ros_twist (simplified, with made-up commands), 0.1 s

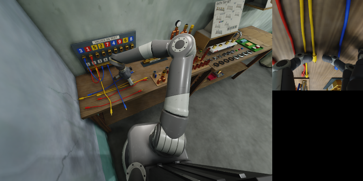R 588 140 7, 15 -26 -95, 93 36 5, 27, tips 0 -26 157, 30 125 157, 0 23 160, -30 125 157. Base. Camera 10 148 692, 56 -6 -83, -11 -99 0

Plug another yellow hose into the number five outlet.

twist: {linear: {x: -0.003, y: -0.001, z: -0.005}, angular: {x: 0.00, y: 0.00, z: 0.00}}
gripper: {position: 0.027}
thumb: {thumb_x: 0.000, thumb_y: 0.000, thumb_z: 0.000}
index: {index_x: 0.000, index_y: 0.000, index_z: 0.000}
middle: {middle_x: 0.000, middle_y: 0.000, middle_z: 0.000}
ring: {ring_x: 0.000, ring_y: 0.000, ring_z: 0.000}
cmd_vel: {linear: {x: 0.000, y: 0.000}, angular: {z: 0.00}}
